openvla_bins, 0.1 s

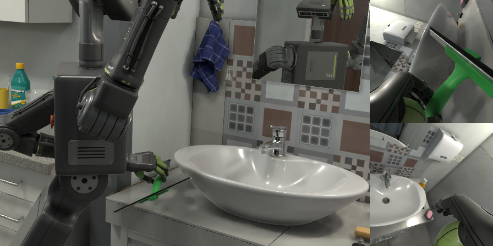R 27 -285 1405, -5 97 22, 98 0 21, 96, tips 15 -12 123, 21 106 124, 4 106 125, -13 107 122, -28 104 102. L -87 191 1787, 50 58 65, -87 37 34, 21, tips 15 -28 124, 21 -63 125, 4 -64 125, -12 -57 121, -28 -59 109. Camera 658, 4 -97 -22

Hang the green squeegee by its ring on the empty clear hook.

128 128 128 128 128 128 255 128 128 128 128 128 128 128 128 128 128 128 128 128 128 128 129 116 129 129 129 116 15 128 129 129 129 128 129 128 128 128 128 128 127 128 128 128
